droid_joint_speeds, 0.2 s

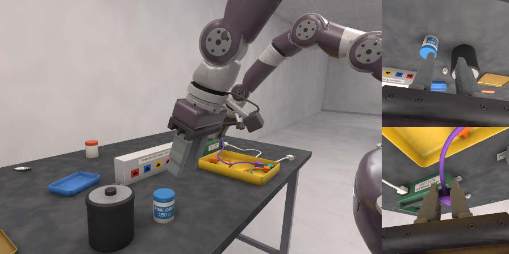R joints 6 42 12 83 -27 13 37, 639 -271 102, 50 -16 -85, 31 95 1, 21. L joints 8 2 19 124 10 17 -16, 413 225 167, 33 0 -94, -1 100 -1, 36. Torso joints 720. Base. Camera 148 557 321, 59 -78 -19, -79 -61 3

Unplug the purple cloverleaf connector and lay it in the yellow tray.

[-0.10, -0.15, 0.39, -0.11, -0.72, 0.29, 1.38, 1.00, 0.00, 0.01, 0.00, -0.01, 0.00, 0.00, 0.00, 0.61, 0.000, 0.000, 0.000, 0.00]
